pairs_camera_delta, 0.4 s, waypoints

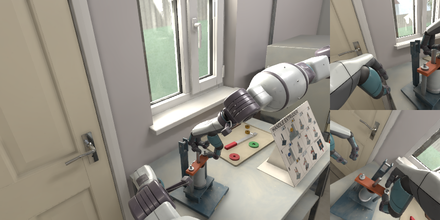R 149 169 812, 9 89 45, -77 -22 59, 11, tips 24 36 133, 26 81 135, 9 54 92. L -27 267 733, 24 59 77, 59 55 -60, 20, tips 22 -38 153, 30 -78 154, 6 -78 155. Base. Camera 663, -9 -90 -42

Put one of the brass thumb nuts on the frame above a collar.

R: position x=+85 y=-37 z=+102 rotation rx=+1.3 ry=+10.0 rz=+5.0 grip=+3 thumb thumb_x=+0 thumb_y=-2 thumb_z=+0 index index_x=+0 index_y=+2 index_z=+0 middle middle_x=+0 middle_y=+0 middle_z=+1 | L: position x=+0 y=+0 z=+0 thumb thumb_x=+0 thumb_y=+0 thumb_z=-1 index index_x=+0 index_y=-1 index_z=+0 middle middle_x=-1 middle_y=+0 middle_z=+0 | base forward=+0 left=+0 turn_left=+0.0
